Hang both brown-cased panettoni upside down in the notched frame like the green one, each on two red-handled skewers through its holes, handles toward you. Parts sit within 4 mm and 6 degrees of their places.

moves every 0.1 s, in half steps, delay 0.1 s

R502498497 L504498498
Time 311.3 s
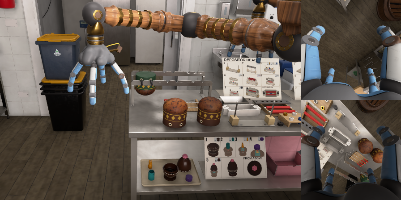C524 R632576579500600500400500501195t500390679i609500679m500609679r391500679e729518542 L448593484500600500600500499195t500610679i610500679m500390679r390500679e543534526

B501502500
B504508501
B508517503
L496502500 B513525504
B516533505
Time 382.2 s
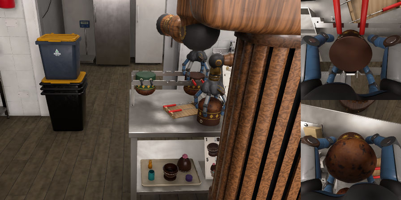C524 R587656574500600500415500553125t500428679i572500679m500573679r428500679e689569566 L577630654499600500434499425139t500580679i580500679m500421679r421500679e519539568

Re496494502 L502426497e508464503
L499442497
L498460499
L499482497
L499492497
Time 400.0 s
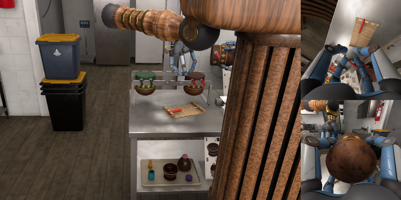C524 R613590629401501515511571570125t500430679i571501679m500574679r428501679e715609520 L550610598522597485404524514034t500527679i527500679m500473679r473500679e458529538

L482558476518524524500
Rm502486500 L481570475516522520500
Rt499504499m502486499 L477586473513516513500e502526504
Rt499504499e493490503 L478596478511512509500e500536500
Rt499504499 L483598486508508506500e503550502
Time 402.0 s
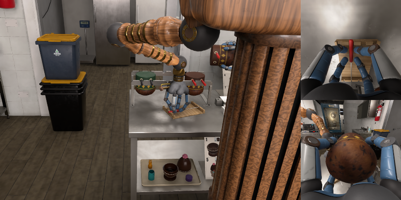C524 R613590629401501515511570570125t500430679i571501679m500575679r428501679e715610520 L542665593500600500407500538034t500527679i527500679m500473678r473500679e463549540

Ri491502499 L497510505
L494500513500504500500
Rt499504499 L491498521500510500500i500501500
Rt499504499i491501499m502487499 L488498528500514500500
L488498533500516500500
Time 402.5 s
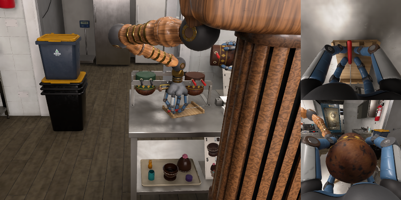C524 R613590629401501515511571570125t500430679i571502679m499575679r428501679e715609520 L540668597500600500409500542034t500527679i527499679m500473679r473500679e464551541

Rt499504500 L489498534500518500500
Rt499504500 L493498532502518501500
Rt499504500 L494498527503514499500
Rt499504500 L495498518503510499500
Rt499504500 L498500506e512496511
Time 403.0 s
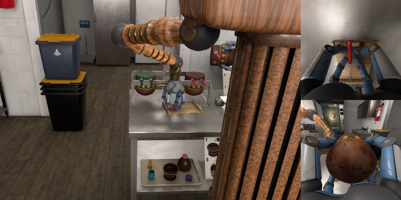C524 R613590629401501515511571570125t500430679i571502679m499575679r428501679e715609520 L538668606501600500417501556034t500527679i527500679m500473679r473500679e467551543

Rt499504500 Le511496509
Rt499504500 L499498497500500500500
Rt499504500
Rt499504499
Rt499504499
Rt499504499
Rt499504500 L500498493
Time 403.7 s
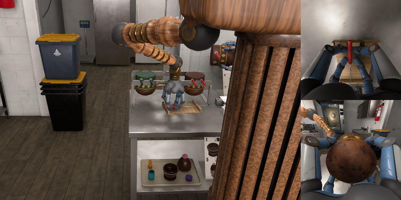C524 R613590629401501515511571570125t500430678i571502679m499575679r428501679e715609520 L538668607501600500418500557034t500527679i527500679m500473679r473500679e468550544

Rt499504500 L499498490500498500500
Rt499504500
Rt499504500
Rt499504500
Rt499504500
Rt499504500 Lt500496500i495500500m500504500r506500500
Rt499504499
Rt499504499 Lt500496500i494500499m500504500
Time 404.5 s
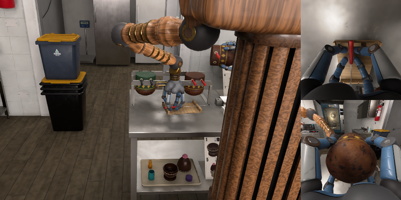C524 R613590629401501515511571570125t500430679i571502679m499575679r428501679e715609520 L538668606500600500417501556033t500526679i526500679m500473679r473500679e467550544

Rt499504499 Lt500496500i494500499m500505500r506500499
Rt499504500 Lt500496500r506500499
Rt499504500 Lt500501500i500501500m500505500r501499499
Rt499504500 Lt500498499i497501498m499503498r504499498
Rt499504500 Lt500496497i493501496m499506496r506499496
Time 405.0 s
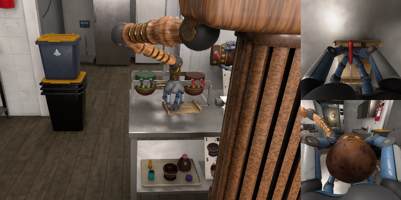C524 R613590629401501515511571570125t500430679i571502679m499575679r428501679e715609520 L538668606501600500417501556024t500522679i521499679m501478679r480501680e467550544

Rt499504500 L499486497t500495498m499504497
Rt499504500 L500464493r506499497
Rt499504500 L500440486498500499500t500497499i495501498
L501420477496498499500i495502498m499504498
Rt499504499 L502406468494494498500e484446494
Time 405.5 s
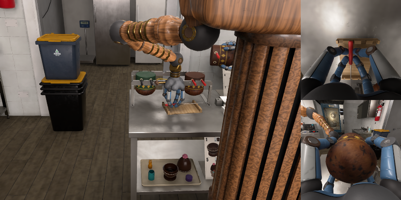C524 R613591629401500515511571570125t500430679i571502679m499575679r428501679e715610520 L538661604501600499417501556022t500521678i520499678m501479678r480501678e465546543

Rt499504499 L504402462491492496500
Rt499504499 L504414455484488494500
Rt499504500 L509432446478482490500
Rt499504500 L513450444474480485500e484498484
Rt499504500 L515468445472478484500m498504498r505498498
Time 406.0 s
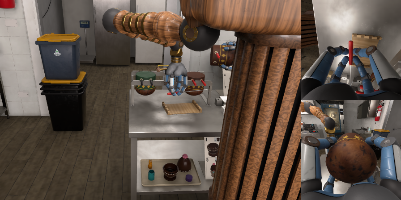C524 R613590629401500515511571570125t500430678i571502679m499575679r428501679e715610520 L539639595504600491413508548022t500521678i520499678m501479678r481501678e458534538

Rt499504500 L513478444472478484500
Rt499504500 L516480443472478484500
Rt499504500 L514480442472478484500e483526479
Rt499504500 L514480442475478483500e481524475
Rt499504499 L515480445475478483500
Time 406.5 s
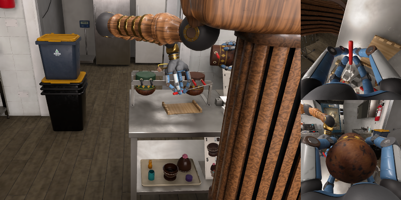C524 R613590629401501515511571570125t500430679i571502679m499575679r428501679e715609520 L544630577525592469408532522022t500521678i520499678m501479678r480501678e452538531

Rt499504499 L515480445472478484500t500497498i495503497
Rt499504499 L513480444472478484500
Rt499504500 L513480444475478483500e480532465
Rt499504500 L517480446475478483500e479534462
Rt499504500i491500499 L519478453476478482500e482538462
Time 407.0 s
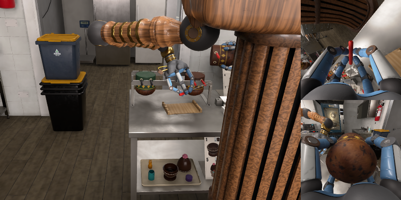C524 R613590629401501515511571570125t500430678i571502679m499575679r428501679e715609520 L549624562545578456412547493022t500521678i520500678m501480678r480501678e445546520

Rt499504500r512501499 L526476462478478478500
Rt499504500m502486499 L529472471479478477500
Rt499504500i491501499r512500499 L533470479482478476500
Rt499504500m502487499 L538466487485478476500
L540466491486478474500e499552466
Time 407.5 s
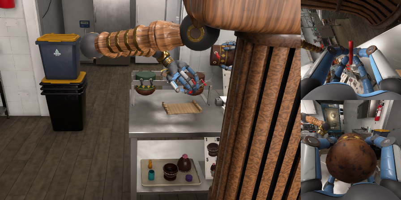C524 R613590629401501515511570570125t500430679i571501679m500575679r428502679e715609520 L557617553569557455427559465022t500521678i520500678m501480678r480501678e440557508

Rt499504499 L540466491486478474500e499554461
Rt499504499 L540466491486478474500e503558459
Rt499504499 L542466492486478474500i495504498r505497498e506560458
Rt499504500 L544468491486478474500e511564459
Rt499504500i491502499 L548470496489478473500e516566462
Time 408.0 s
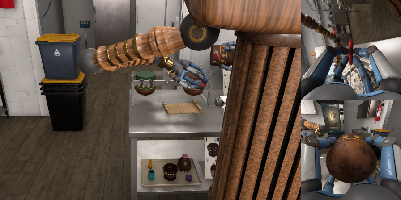C524 R613590629401501515511570570125t500430678i571501679m500575679r428502679e715609520 L569607552588533466452568444022t500521678i520500678m501480678r480501679e440571496

Rt499504500 L551472503491478474500e523566469
Rt499504500m501487499 L555476508492480476500e527564477
Rt499504500r512499499 L549482509496484481500
Rt499504500 L537486506497488486500
L522490503498492492500
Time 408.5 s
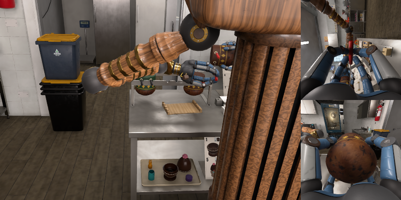C524 R613590629401501515511571570125t500430679i571502679m500575679r428502679e715609520 L583599554598510481479570432022t500521678i520500678m501480678r481501679e445587489

L510496499
Rt499504499
Rt499504499
hold
Rt499504500 L501500503498498499500
Rt499504500 L501502513496498499500i495503498m497503499
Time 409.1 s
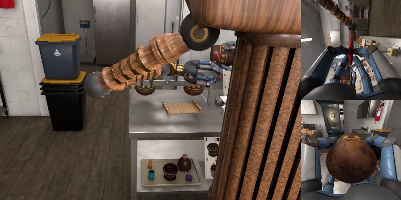C524 R613590629401501515511571570125t500430678i571502679m499575679r428502679e715609520 L586598555599506484484570431022t500521678i520500678m501480678r481501679e447591487

Rt499504500 L504504519497498501500
Rt499504500 L506502521
Rt499504500 L504498522e508496527
Rt499504500 L505498525
L507498536
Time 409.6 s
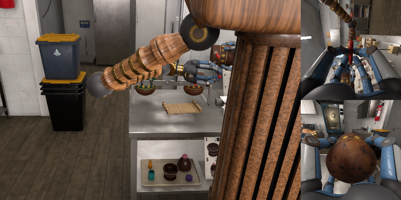C524 R613590629401501515511571570125t500430679i571502679m499575679r428502679e715609520 L587599560599506486485569429022t500521678i520500678m501479678r480501679e449591491

L509498554
Rt499504499 L513498571e529496565
Rt499504499m502486499 L514500584e533492573
L516498588e548508568
Rt499504500m502487499 L516498588e557520562
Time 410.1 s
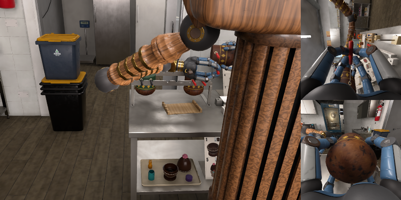C524 R613590629401501515511571570125t500430679i571502679m499575679r428502679e715609520 L589599575599506485485569429022t500521678i520500678m501479678r480501679e455591506

Rt499504500 L516498585
Rt499504500 L513498581
Rt499504500m502486499 L511496567
Rt499504500 L508498549e539506535
Rt499504500 L506498528e531512518
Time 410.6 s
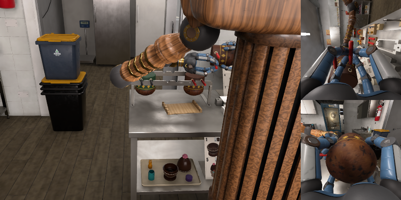C524 R613591629401501515511571570125t500430679i571502679m499575679r428502679e715609520 L593599601599506485485569429022t500521678i520500678m501479678r480501679e469592522

Rm502487499 L502498508e517508507
L499498497500498500500
hold
L499498497
Lt500498499i497502499m498502499r502499499
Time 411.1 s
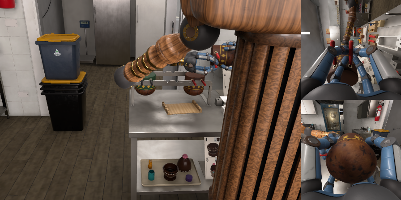C524 R613590629401501515511570570125t500430679i571502679m500575679r428502679e715609520 L594599605599506486486569429022t500521678i520500678m501480678r480501679e472594524

Rt499504499 Lt500501500i499500500m501500500r501500500
Rt499504499 Li501500500m500499500r499500500
Lt500502500i502500500m500498500r498499500
Rt499504500 Lt500502500i503500500m499497500r497499500
Rt499504500 Lt500503500i503500500m499496500r496499500
Rt499504500 Lt500503500i503500500m499494501r496500500
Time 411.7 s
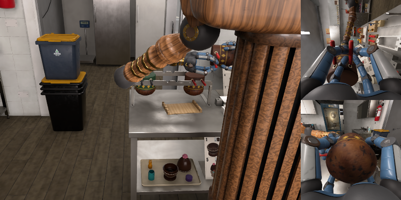C524 R613590629401500515511571570125t500430678i571502679m500575679r428502679e715609520 L594599605599506486486569429025t500524678i522500679m502479678r479501679e472594524

Rt499504500 Lm498494501
Rt499504500 Lm498494501r499500500
Rt499504500 Lm498494501
Rm501486499 L487496501t500499500
L466496504m498494502
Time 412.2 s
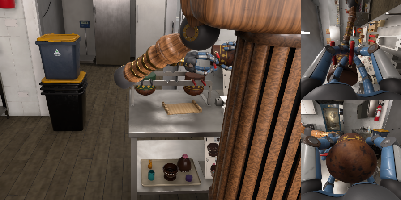C524 R613590629401500516511571570125t500431679i571502679m500575679r428502679e715609520 L594599605599506486486569429032t500527678i525500679m502475677r475501679e472594524

Rt499503499r513499499 L447494515
Rt499503499 L440488529i501500500m499498501r499500500e497482515
Rt499504499 L448486535499502497500t500501500i502500500m500502500r498499500e503478524
Rt499504500 L465490532e515488524
Rt499504500 L481492521501500498500e518500517
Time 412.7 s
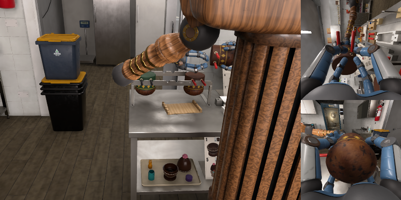C524 R613590629401501515511570570125t500430678i571502679m499575679r428502679e715609520 L581597611599505486486569429035t500526678i526500679m500471679r475501679e470591525

Rt499504500 Lr499500500
Rt499504500
Rt499504500 L501498496
Rt499504500
L502498504t500506500i506500500m500494500r494500500
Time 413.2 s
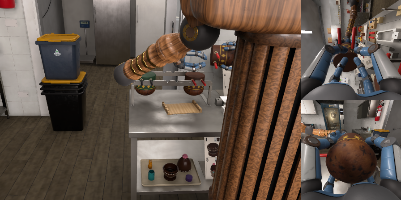C524 R613590629401501515511570570125t500430679i571502679m499575679r428502679e715609520 L579596614599504486487569429034t500527678i527500679m500473679r473500679e471591526

Rt499504499 L507494514501500498500t500512500i512500500m500489500r488500500
Rt499504499 L511490527t500517500i516500500m500484500r483500500
L516490537502500497500t500518500i518500500m500481500r481500500e547502538
Rt499504500 L518488541501500496500t500518500i519500500m500481500r481500500e554502541
Rt499504500 L520488542501500496500t500518500i519500500m500480500r481500500
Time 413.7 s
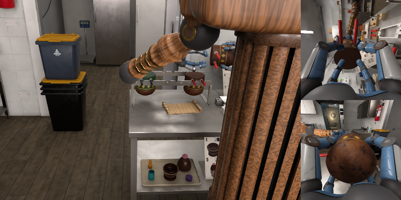C524 R613590629401501515511570570125t500430678i571502679m499575679r428502679e715609520 L581594621599503485488570430071t500546678i544500679m500456679r455500679e477590531

Rt499504500 L518486541501500496500t500518500i520500500m500481500r481500500
Rt499504500 L516488537t500518500i519500500m500481500r481500500
Rt499504500 L512488529501500498500t500518500i519500500m500481500r481500500e541490532
Rt499504500 L509490518t500517500i518500500m500481500r482500500e538498523
L506496509501498498500m500487500
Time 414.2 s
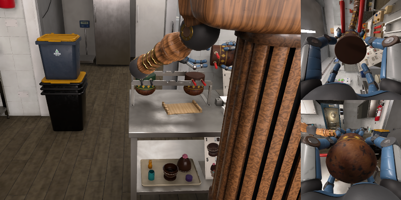C524 R613591629401501515511571570125t500430679i571502679m499575679r428502679e715609520 L585591632599500484489571430127t500574679i573500679m500427679r427500679e488587541

Rt499504499 L501496503r493500500
Rt499504499
Rt499504499
Rt499504500
Rt499504500
Rt499504500
Rt499504500 L499498494
Rt499504500
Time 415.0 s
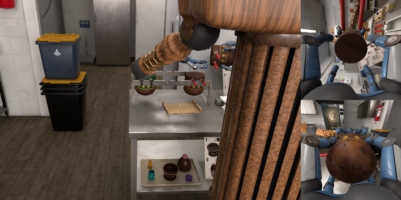C524 R613590629401501515511570570125t500430679i571502679m499575679r428502679e715609520 L586591634599499485490571430145t500582679i582500679m500418679r418500679e490588542

Rt499504500 L498498496
hold
Rt499504499
Rt499504499 L503496495
Rt499504499 L520496492
Rt499504500 L538498489
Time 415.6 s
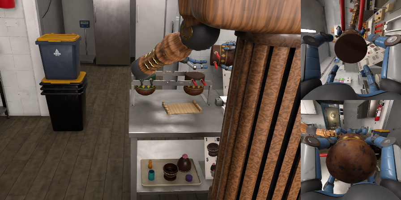C524 R613590629401501515511570570125t500430679i571502679m499575679r428502679e715609520 L586591633599499485490571430145t500582679i582500679m500418679r418500679e490588542

Rt499504500 L557498487
Rt499504500 L562498486e525504509
Rt499504500 L551498488
Rt499504500 L533498491
Rt499504500 L516498491
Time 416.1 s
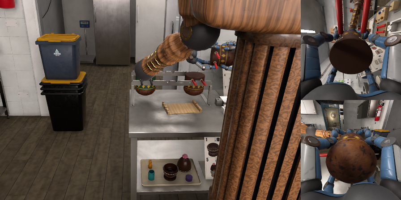C524 R613590629401501515511570570125t500430679i571502679m499575679r428502679e715609520 L600591631599499485489571430145t500582679i582500679m500418679r418500679e495590543

hold
Rt499504499 L497498498
Rt499504499
Rt499504499 Lt500495500i497500500m500503500r502500500
Rt499504500 Lt500492500i495500500m500505500r505500500
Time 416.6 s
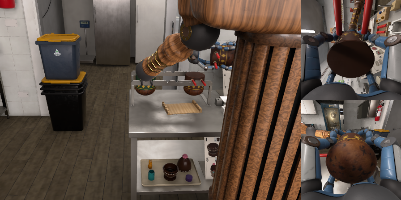C524 R613590629401501515511570570125t500430678i571502679m499575679r428502679e715609520 L602591631599499485490571430145t500582679i582500679m500418679r418500679e496591543

Rt499504500
Rt499504500 Lt500498500i495500500m500505500r505500500
Rt499504500 Li495500500m500505500r505500500
Rt499504500 Lt500501500i495500500m500505500r505500500
Rt499504500 Lt500497500i495500500m500505500r505500500
Lt500495500i495500500m500505500r505500500
Rt499504499r512499499 Lt500495500i500501500m500505500r500499500
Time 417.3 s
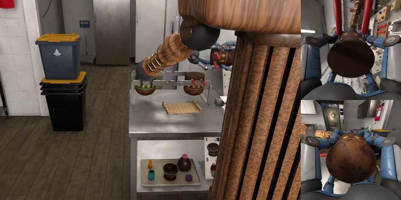C524 R613590629401501515511570570125t500430679i571502679m499575679r428502679e715609520 L602591631599499485490571430128t500575679i573500679m500427679r426500679e495591543

Rt499504499 Lt500495500m500499500r499500500
Lt500498500i496500500m500503500r504500500
Rt499504500r513499499 Lt500495500i490500499m500508499r510500499
Rt499504500 Lt500492500i485500499m500515499r514500499
Rt499504500
Rm501485499 Lt500492499
Rt499503500 Li487499499r512499499
Rt499503500
Rt499503500m502486499
Rt499503500
R498498496i494501500m501490500r509499500
Rt500501500i498500500m500497500r503500500
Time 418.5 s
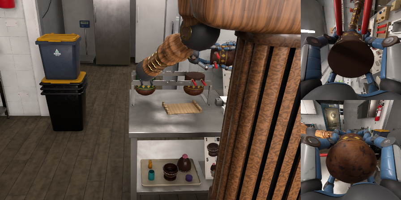C524 R613591629401500515511570570124t500431679i570502679m499574679r428502679e715609520 L602591631599499485490571430122t500571679i571500679m500429679r428500679e496591543

Rt500499500i501500500m500501500r499500500
Rt500498500i501500500m500501500r499500500
Rt500497500i502500500m500501500r498500500
Rt500497500i503500500m501502500r498499500
Rt500493500i506500500m501505500r495499500
Rt500488500i511499500m501511500r489498500
Rt500487500i512498500m501512500r488498500 Li489499499m502512499r512498499
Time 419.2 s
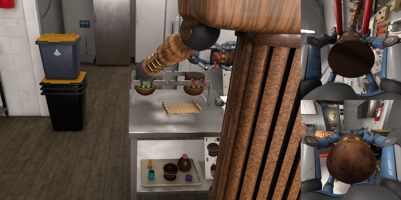C524 R613590629401500515511571570135t500425679i575502679m499580679r423502679e715610520 L602592631599500485489571430123t500572679i571500679m499429679r428501679e495591543

R499498497m501507500r493499500
Rm501500500
Rt500499500m500497500r501500500
R502498497
R522498493
R547498488 L495494497
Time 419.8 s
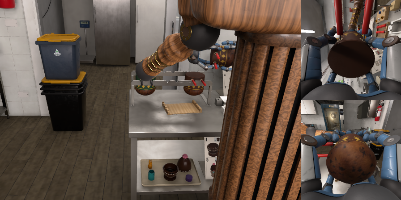C524 R614590629401500515511571570153t500414679i585500679m500587679r414500679e715610520 L602591631599500485489571431123t500572679i571500679m500429679r428501679e495590543

R573498484 L478494500
R583498476e527496474 L456496504499500502500
R557504458501502498500e523506458 L441494509499498512500
R517510442499504497500e508524445 L438492509502498523500
R479514433498504496500e493532445 L443490510503498528500
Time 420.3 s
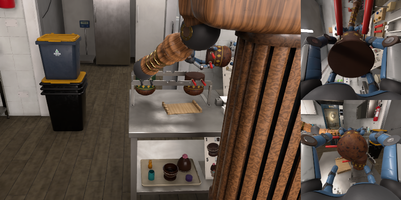C524 R631591623401500517512570570152t500414679i585500679m500586679r414500679e721611511 L594592632599504485487570430123t500572679i571500679m500429679r428501679e491588543

R456516437499504497500e487532451 L449490512502496533500
R451516441499504497500e482532455 L453490512503496536500
R451516441499504497500 L455490513502496537500
R450514442499504497500 L456490512500496536500e475424519
R448514444498504496500 L457490510501496534500e481424518
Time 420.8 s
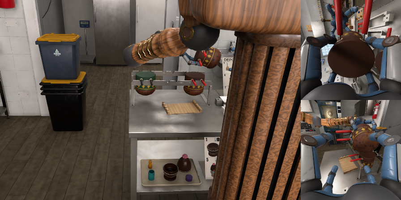C524 R621596607402503522518571568152t500414679i585500679m500586679r414500679e716622494 L580591636593535489467564431123t500572679i571500679m500429679r428501679e480572545

R446516445499504494500 L455490511503496535500e487424520
R442514450501506496500 L455490511503498535500
R439514455499506497500 L456490512501496534500
R437516458499504497500e479514477 L458492513501496534500
R435516464498504496500 L458492513502496537500
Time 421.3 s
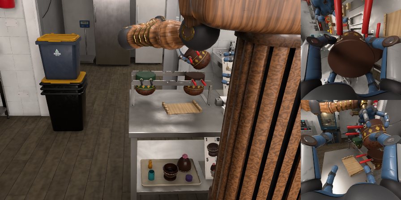C524 R605600594404506528524571567152t500414679i585500679m500586679r414500679e708629481 L567591640576565493450551430123t500572679i571500679m500429679r428501679e474552548

R435516468498504496500 L458488513502496537500
R431516473499506497500 L459488511503496536500e517434521
R428516478499506497500 L459490511503496536500e519436518
R427516483499506497500e481508507 L456490512503496536500i488498499r512497500e527440518
R427514487499506497500e459516511 L458490513502496537500e531446518
